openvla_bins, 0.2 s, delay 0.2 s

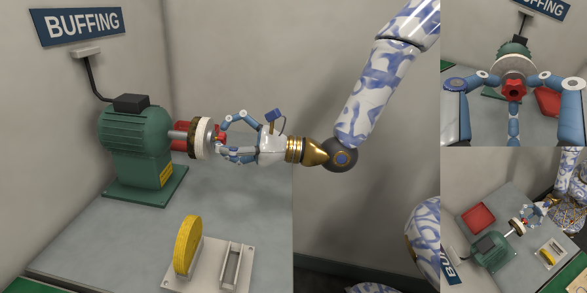R -4 -14 548, -97 -12 22, 24 -30 92, 47, tips 0 -32 133, 27 15 133, -27 16 132. Base. Camera 427, 0 -86 -51

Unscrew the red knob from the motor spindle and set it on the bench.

128 128 128 45 118 146 84 128 128 128 128 128 128 128 128 128 128 128 128
